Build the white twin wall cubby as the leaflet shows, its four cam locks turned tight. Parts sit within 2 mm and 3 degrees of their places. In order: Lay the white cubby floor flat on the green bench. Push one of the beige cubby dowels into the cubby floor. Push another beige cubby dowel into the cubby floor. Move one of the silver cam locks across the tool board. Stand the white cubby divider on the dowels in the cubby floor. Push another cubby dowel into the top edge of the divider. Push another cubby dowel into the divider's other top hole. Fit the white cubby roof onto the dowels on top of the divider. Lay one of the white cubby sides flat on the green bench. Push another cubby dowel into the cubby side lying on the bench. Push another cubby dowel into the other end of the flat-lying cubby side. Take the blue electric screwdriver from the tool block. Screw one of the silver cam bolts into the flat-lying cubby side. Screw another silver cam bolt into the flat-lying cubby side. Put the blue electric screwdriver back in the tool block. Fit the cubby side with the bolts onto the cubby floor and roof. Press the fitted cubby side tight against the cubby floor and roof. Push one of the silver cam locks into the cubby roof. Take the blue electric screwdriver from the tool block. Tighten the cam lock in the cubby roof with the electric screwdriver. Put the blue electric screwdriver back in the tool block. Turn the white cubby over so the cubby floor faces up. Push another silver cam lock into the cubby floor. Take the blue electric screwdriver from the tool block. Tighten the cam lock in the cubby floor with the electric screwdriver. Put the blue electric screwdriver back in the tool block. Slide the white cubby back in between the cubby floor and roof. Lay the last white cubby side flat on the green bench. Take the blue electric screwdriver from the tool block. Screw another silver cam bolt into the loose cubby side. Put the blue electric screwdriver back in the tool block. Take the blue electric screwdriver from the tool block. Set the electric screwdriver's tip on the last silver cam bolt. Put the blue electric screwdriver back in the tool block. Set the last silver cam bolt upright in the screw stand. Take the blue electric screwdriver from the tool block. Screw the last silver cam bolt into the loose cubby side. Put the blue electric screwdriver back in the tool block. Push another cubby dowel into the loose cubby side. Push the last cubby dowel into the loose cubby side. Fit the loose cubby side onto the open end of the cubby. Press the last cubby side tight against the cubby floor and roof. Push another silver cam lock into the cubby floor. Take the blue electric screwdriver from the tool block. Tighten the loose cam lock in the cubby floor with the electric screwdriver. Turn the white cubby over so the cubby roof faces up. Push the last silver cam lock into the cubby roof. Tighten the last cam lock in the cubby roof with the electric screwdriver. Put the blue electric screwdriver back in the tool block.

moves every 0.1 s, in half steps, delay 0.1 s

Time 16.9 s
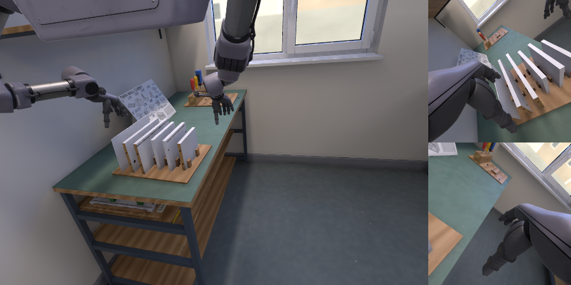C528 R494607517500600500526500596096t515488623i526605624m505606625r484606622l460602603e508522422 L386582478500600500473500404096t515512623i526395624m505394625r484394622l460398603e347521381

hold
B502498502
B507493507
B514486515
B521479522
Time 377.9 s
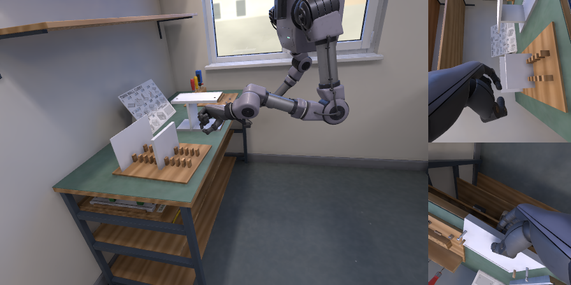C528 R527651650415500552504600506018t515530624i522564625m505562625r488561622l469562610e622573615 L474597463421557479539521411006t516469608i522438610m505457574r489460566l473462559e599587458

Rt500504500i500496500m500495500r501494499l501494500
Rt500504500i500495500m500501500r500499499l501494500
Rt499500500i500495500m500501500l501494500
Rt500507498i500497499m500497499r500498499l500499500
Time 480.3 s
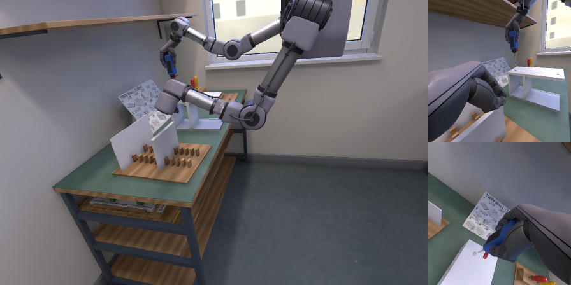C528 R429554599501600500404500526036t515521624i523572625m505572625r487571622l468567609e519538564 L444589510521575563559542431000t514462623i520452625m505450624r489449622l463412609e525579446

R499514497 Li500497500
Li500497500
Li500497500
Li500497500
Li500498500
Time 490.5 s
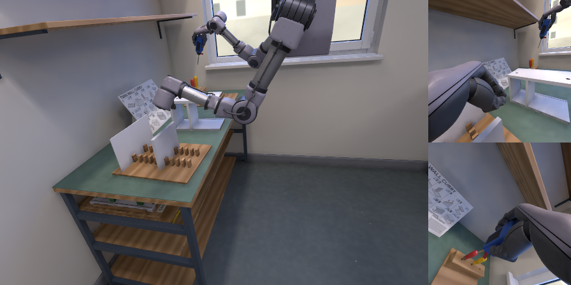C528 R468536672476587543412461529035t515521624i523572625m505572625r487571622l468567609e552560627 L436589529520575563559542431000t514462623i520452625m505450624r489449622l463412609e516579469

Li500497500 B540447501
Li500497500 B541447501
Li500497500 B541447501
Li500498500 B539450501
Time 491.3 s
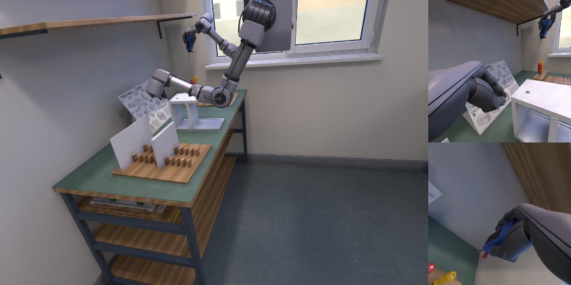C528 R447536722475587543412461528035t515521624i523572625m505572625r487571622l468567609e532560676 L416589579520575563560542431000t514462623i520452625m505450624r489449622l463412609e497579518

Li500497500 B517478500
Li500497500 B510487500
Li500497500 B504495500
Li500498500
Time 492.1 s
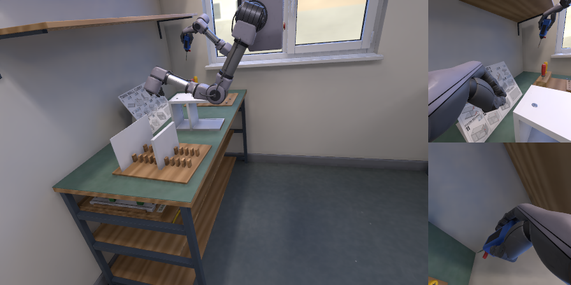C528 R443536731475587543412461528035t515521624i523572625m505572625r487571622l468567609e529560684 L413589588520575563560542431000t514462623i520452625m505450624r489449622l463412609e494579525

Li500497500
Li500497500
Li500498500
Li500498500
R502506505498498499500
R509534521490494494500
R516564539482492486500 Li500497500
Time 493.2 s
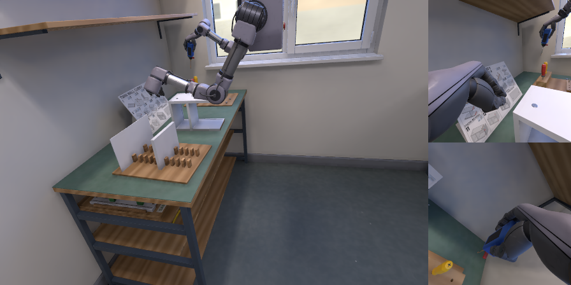C528 R448555741485596525406478525035t515521624i523572625m505572625r487571622l468567609e540555694 L413589588520575563560542431000t514462623i520452625m505450624r489449622l463412609e494579525

R519576549476490484500 Li500498500
R518578546476490484500
R517576544480490485500 Li500497500
R513570536483492489500 Li500497500
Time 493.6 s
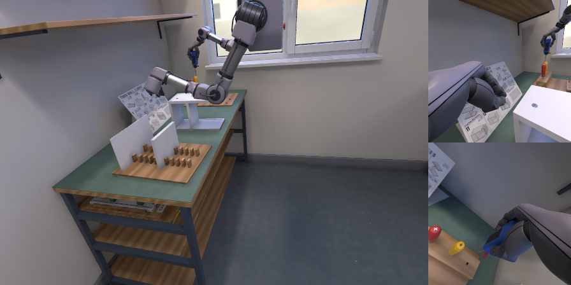C528 R452572750496600506402495520035t515521624i523572625m505572625r487571622l468567609e537550696 L413589588520575563560542431000t514462623i520452625m505450624r489449622l463412609e494579525

R509554521490496494500t504539485r500493498 Li500497500
R503540508 Li500497500
R500524500 Li500498500
R500512500 Li500498500
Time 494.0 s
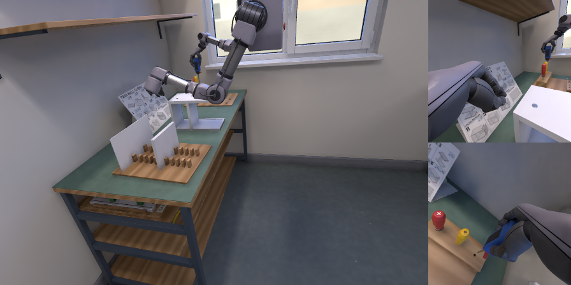C528 R454584754500600499402500517035t515521624i523572625m505572625r487571622l468567609e534550695 L413589588520575563560542431000t514462623i520452625m505450624r489449622l463412609e494579525

hold
hold
Li500497500
Li500497500
Li500497500
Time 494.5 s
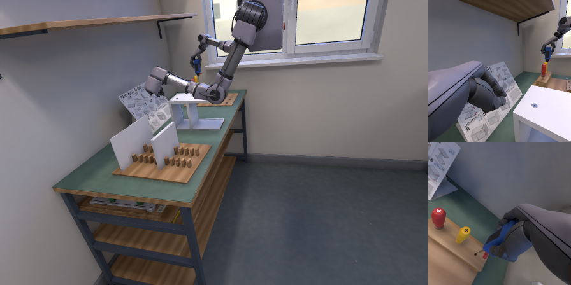C528 R454585754500600500402500518035t515521624i523572625m505572625r487571622l468567609e535550695 L413589588520575563560542431000t514462623i520452625m505450624r489449622l463412609e494579525

Li500497500
Li500498500
Li500498500
hold
hold
Li500497500
Li500497500
Li500497500
R498498499 Li500497500
Li500498500
Li500498500
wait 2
R502504501 Li500497500
R502514501 Li500497500
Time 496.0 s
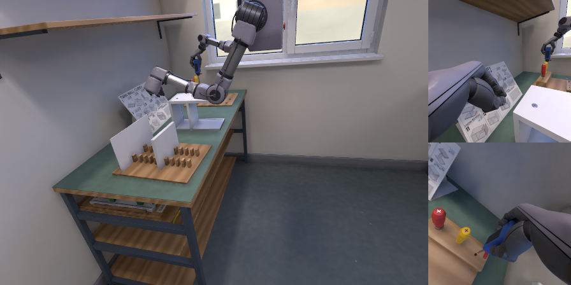C528 R454585754500600500402500518035t515521624i523572625m505572625r487571622l468567609e535550695 L413589588520575563560542431000t514462623i520452625m505450624r489449622l463412609e494579525

R504520502 Li500497500
R501522503 Li500497500
R501520503 Li500498500
R500514500 Li500498500
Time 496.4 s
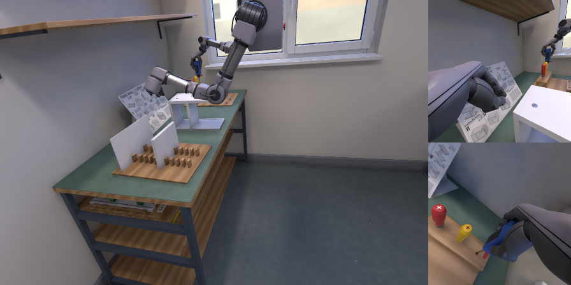C528 R454589754500600500402500518035t515521624i523572625m505572625r487571622l468567609e535551695 L413589588520575563560542431000t514462623i520452625m505450624r489449622l463412609e494579525

R500510500
R498508499 Li500497500
R497506501 Li500497500
Li500497500
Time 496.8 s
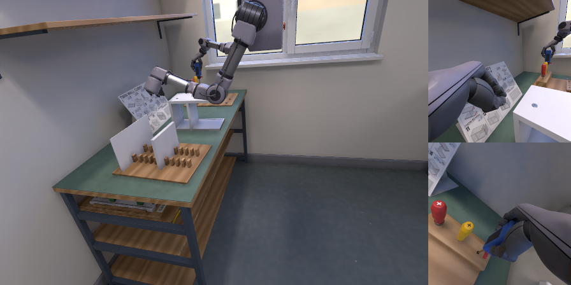C528 R454592754500600500402500518035t515521624i523572625m505572625r487571622l468567609e535552694 L413589588520575563560542431000t514462623i520452625m505450624r489449622l463412609e494579525

Li500497500
Li500498500
Li500498500
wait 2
R500516500 Li500497500
R500534500 Li500497500
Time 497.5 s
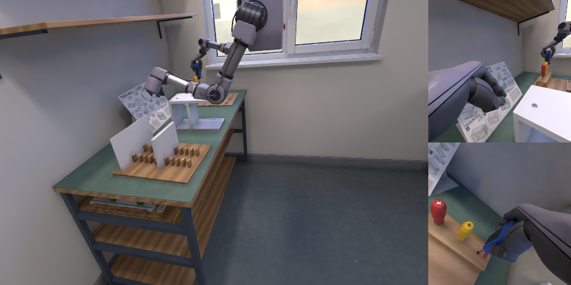C528 R454593754500600500402499518035t515521624i523572625m505572625r487571622l468567609e534552694 L413589588520575563560542431000t514462623i520452625m505450624r489449622l463412609e494579525

R500542500 Li500497500
R500538500 Li500497500
R499538502 Li500498500
R500538500 Li500498500
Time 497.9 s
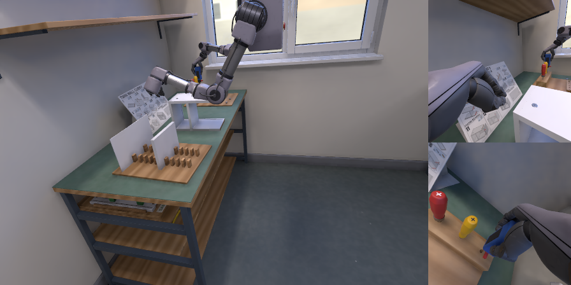C528 R454602754500600500402500518035t515521624i523572625m505572625r487571622l468567609e533553692 L412589588520575563560542431000t514462623i520452625m505450624r489449622l463412609e494579525

R500524500
hold
Li500497500
Li500497500
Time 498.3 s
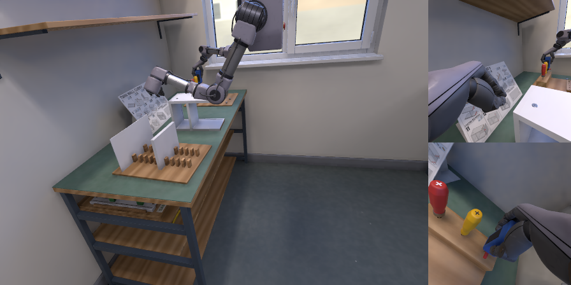C528 R454606754500600500402500518035t515521624i523572625m505572625r487571622l468567609e532554691 L413589588520575563560542431000t514462623i520452625m505450624r489449622l463412609e494579525

R500498500t503530490i499483495m500491497r500495499 Li500497500
Rt501511498i500494499m500497499r500498500 Li500497500
Rt500499500i500501500m500501500r500501500 Li500498500
Rl500501500 Li500498500
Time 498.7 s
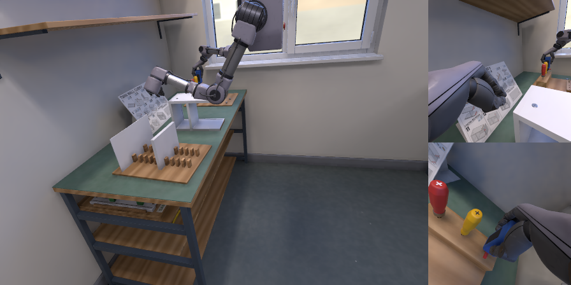C528 R454606754500600500402499518037t515520624i523573625m505572625r487571622l468567609e532554691 L413589588520575563560542431000t514462623i520452625m505450624r489449622l463412609e494579525

Ri500501500m500501500r500501500l500502500
Rt500500499i500501500m500501500r500501500
Rt500498500i500503500m500503500r500503500l499504500 Li500497500
Rt500493500i501506500m500506500r499506500l498508500 Li500497500
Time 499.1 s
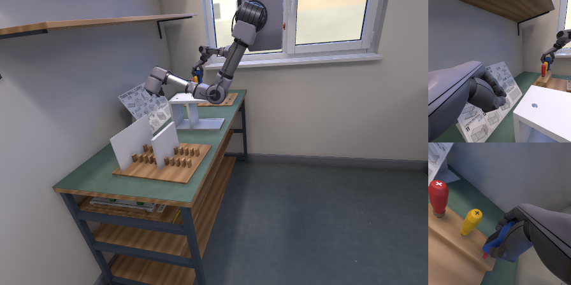C528 R454606754500600500402500518041t515518624i523575626m505574626r487573622l467569609e532554691 L412589588520575563560542431000t514462623i520452625m505450624r489449622l463412609e494579525

Rt500492500i501509500m500509500r499509500l498511500 Li500497500
Rt500491500i501510500m500510500r499510500l498510500 Li500497500
Rt500493500i501508500m500509500r499509500l498508500 Li500498500
Rm500505500 Li500498500
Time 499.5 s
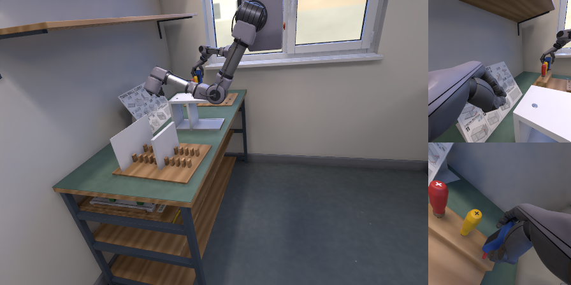C528 R454606754500600500402500518060t515510624i524585626m505584626r486583622l465581610e532554691 L412589588520575563560542431000t514462623i520452625m505450624r489449622l463412609e494579525

Rt500498500i500501500m500501500
Rl500502500 Li500497500
Ri500499500l500502500 Li500497500
Rl500502500 Li500497500
Li500497500
Li500498500
Li500498500
R500496500
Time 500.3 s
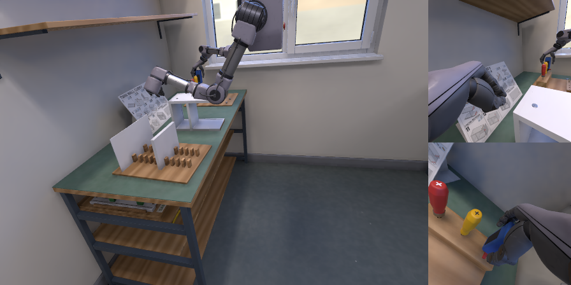C528 R454606754500600500402500518065t515507624i524587626m505587626r486587622l464586609e532554691 L412589588520575563560542431000t514462623i520452625m505450624r489449622l463412609e494579525

R500472500
R499444502 Li500497500
R499430502 Li500497500
R500430500 Li500497500
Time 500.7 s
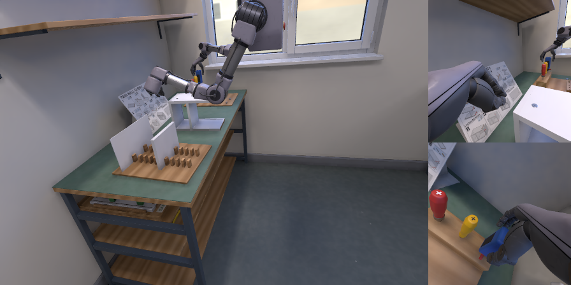C528 R454596754500600500402500518065t515507624i524587626m505587626r486587622l464586609e534553693 L412589588520575563560542431000t514462623i520452625m505450624r489449622l463412609e494579525

R500436500 Li500497500
R500446500498498499500 Li500498500
R500462500 Li500498500
R500478500
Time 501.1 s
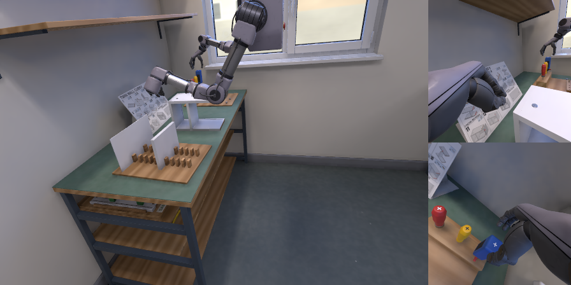C528 R454585754500600500401500517065t515507624i524587626m505587626r486587622l464586609e535550696 L412589588520575563560542431000t514462623i520452625m505450624r489449622l463412609e494579525

R500492500
Li500497500
Li500497500
Li500497500
Li500497500
Li500498500
Li500498500
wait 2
Li500497500 B499505502
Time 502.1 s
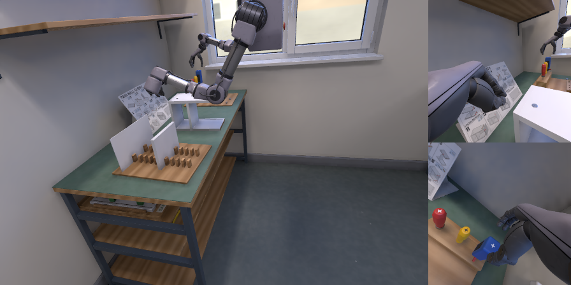C528 R454584754500600500401500517065t515507624i524587626m505587626r486587622l464586609e535549696 L412589588520575563560542431000t514462623i520452625m505450624r489449622l463412609e494579525

Li500497500 B497513505
Li500497500 B495523508
Li500497500 B494532511
Li500498500 B492540514
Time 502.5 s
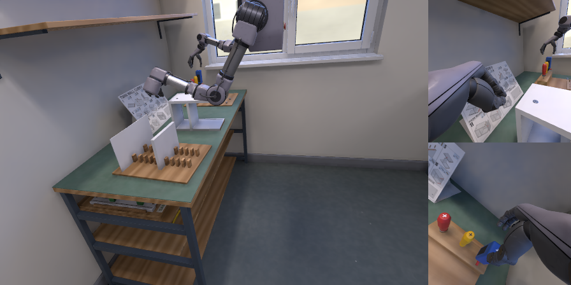C528 R451584745500600500401500515065t515507624i524587626m505587626r486587622l464586609e531549686 L412589579519575563561542432000t514462623i520452625m505450624r489449622l463412609e494579515

Li500498500 B490547516
B488554519
B487560521
Li500497500 B486563522
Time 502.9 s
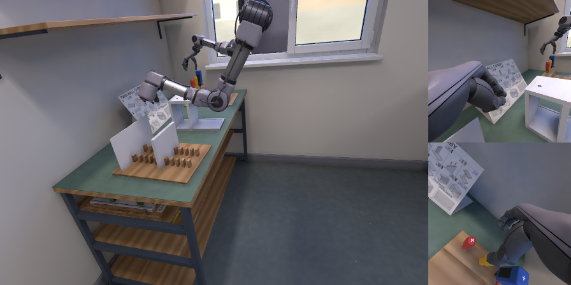C528 R441583718500600500400500510065t515507624i524587626m505587626r486587622l464586609e524549661 L411589550516575564564542436000t514462623i520452625m505450624r489449622l463412609e496579488

Li500497500 B485566523
Li500497500 B485568524
Li500498500 B485568524
Li500498500 B485568524
